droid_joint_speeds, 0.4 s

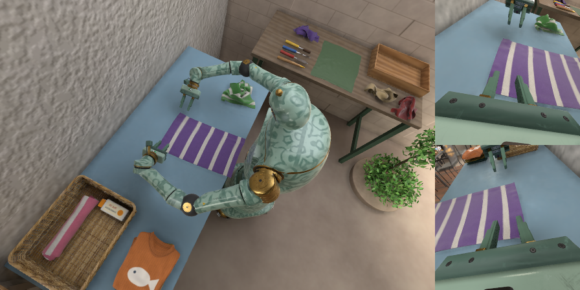R joints 81 37 -89 61 -55 71 -112, 597 -138 92, 0 86 -51, 100 -1 -1, 37. L joints 66 32 -57 60 -87 84 -107, 598 131 92, 0 -86 -51, -100 0 0, 35. Torso joints 275. Base. Camera 268 528 1148, 5 -44 -90, -93 -35 12

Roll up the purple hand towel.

[-0.07, -0.13, 0.01, -0.23, 0.00, 0.06, -0.13, 0.67, 0.03, -0.15, -0.04, -0.30, 0.00, 0.04, -0.19, 0.68, 0.000, 0.000, 0.000, 0.000]
